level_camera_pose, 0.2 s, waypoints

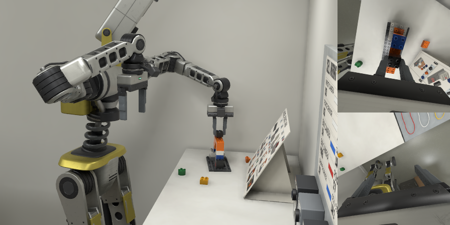R -106 317 1458, 0 100 0, -41 0 -91, 110. L 229 535 2073, 0 100 1, 100 0 -1, 31. Base. Camera 687, 0 21 98, 100 -1 0
R474579615500600500459500409110 L557634768500600501600500499031 B500500500

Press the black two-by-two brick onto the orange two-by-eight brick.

L557634768500600501600500499020
